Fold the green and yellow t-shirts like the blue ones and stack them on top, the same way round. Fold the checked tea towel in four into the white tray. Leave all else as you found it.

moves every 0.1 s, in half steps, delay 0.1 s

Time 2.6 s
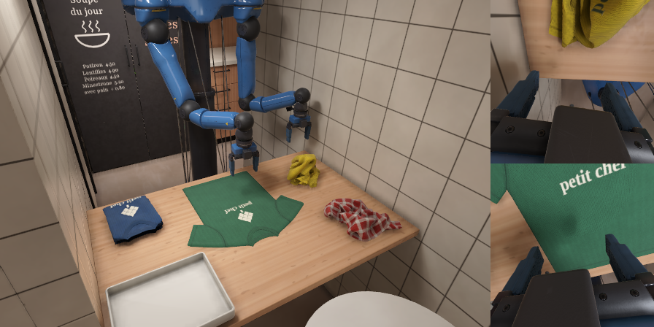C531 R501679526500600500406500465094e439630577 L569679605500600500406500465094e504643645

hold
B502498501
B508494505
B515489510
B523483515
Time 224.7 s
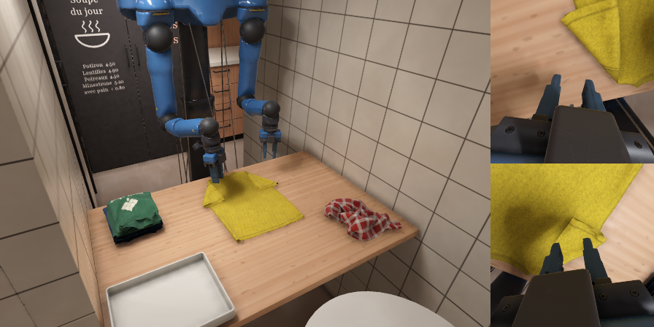C531 R480681513514598489460495409032e418643572 L531682564501599489401500489034e503642643

R597486471495524491500 L503484477497468500500
R595486469496524490500 L502484479499468501500
R595484469495522489500 L503484477499468501500
R597484471495522491500 L503486477497468500500
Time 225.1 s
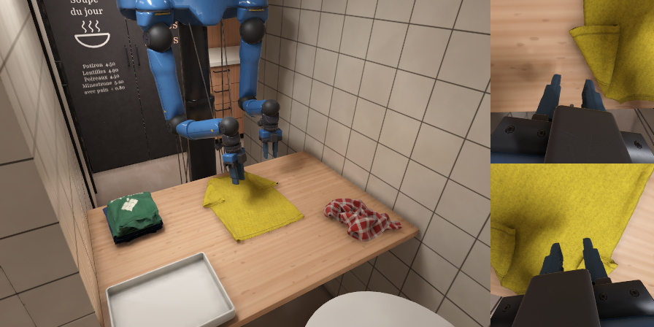C531 R501678506517597482443495418032e431641563 L531679559504599488406500465034e505642638

R594486471495522491500 L502486479497468500500
R594486471495522491500 L503486480499468501500
R597486471495522491500 L503484477497468500500
R597484471493522490500 L502484479497470500500
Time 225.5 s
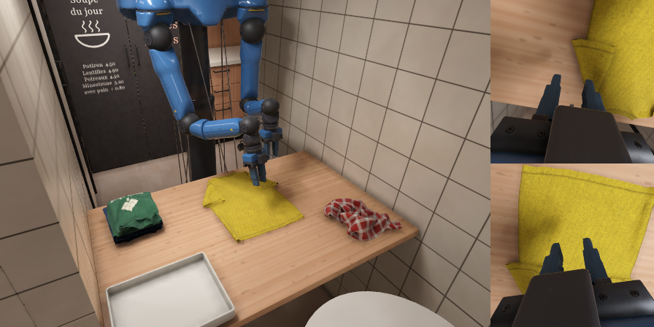C531 R522675500519595475430496429032e447635555 L532675554507599488418499443034e507643633

R594484471495522491500 L502484479497470500500
R594486471495522491500 L503486477499470501500
R591486471495522491500 L502486479499470501500
R583486473495518491500 L502486482497474500500
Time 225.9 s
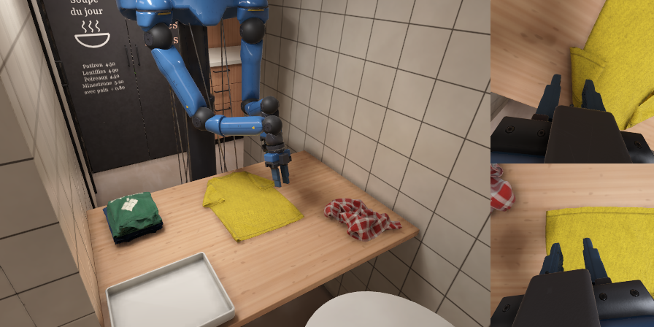C531 R544672493520593468418498442032e464624549 L533672549509599489434498425034e509643628

R570488477496514493500 L502488484497478500500
R548492484497510494500 L502492490499484501500
R529494489497508497500 L500494494499490501500
R513498496
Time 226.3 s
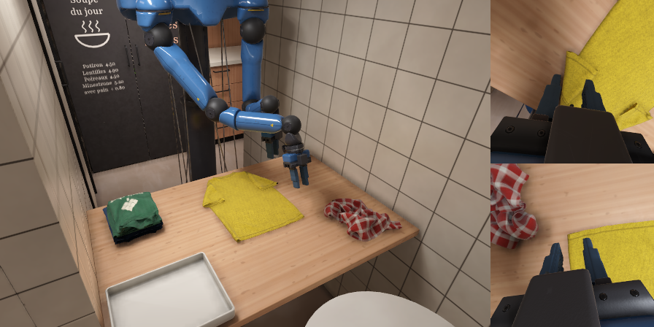C531 R557670489520591463413500451032e474614546 L533670546511599489446496416034e509643625

hold
L500500500
hold
hold
R499508499e499510499 L500508500e501508499
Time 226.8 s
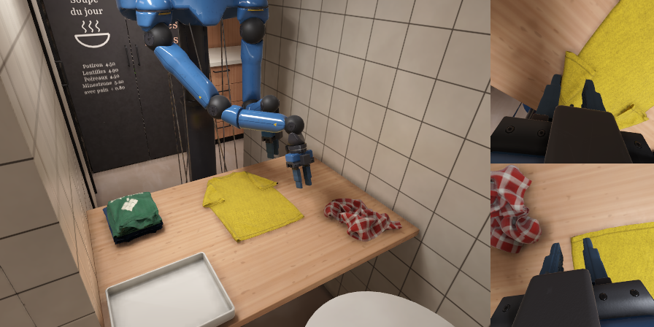C531 R558670489520591463412500452032e475613546 L533670546511599488446496416034e509643625

R499522499e499524499 L500522500e501522499
R499536501e500536500 L500536500e500536500
R500546500e500540500 L500546500e499540501
R500552500e500540500 L500550500e499542504
